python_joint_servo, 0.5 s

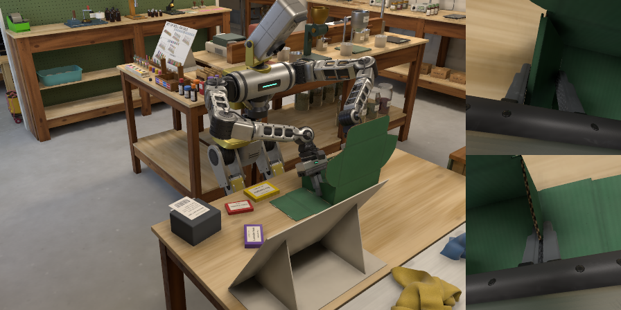R joints 87 31 -101 99 56 -69 76, 539 -108 28, 50 0 -87, 0 -100 0, 3. L joints 104 26 -120 96 72 -58 78, 543 111 44, 45 2 -89, -1 -100 -2, 37. Torso joints 374. Base. Camera 1437 -1090 842, -74 50 -46, 57 82 -1
right.servo_j([1.517, 0.549, -1.762, 1.723, 0.974, -1.201, 1.334])
right.gripper.move(0.003)
left.servo_j([1.816, 0.455, -2.093, 1.681, 1.250, -1.011, 1.362])
left.gripper.move(0.037)
torso.move(0.374)
base.move(0.000, 0.000, 0.000)

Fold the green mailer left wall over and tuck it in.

right.servo_j([1.515, 0.548, -1.768, 1.724, 0.963, -1.201, 1.339])
right.gripper.move(0.000)
left.servo_j([1.790, 0.491, -2.100, 1.678, 1.243, -0.979, 1.352])
left.gripper.move(0.022)
torso.move(0.373)
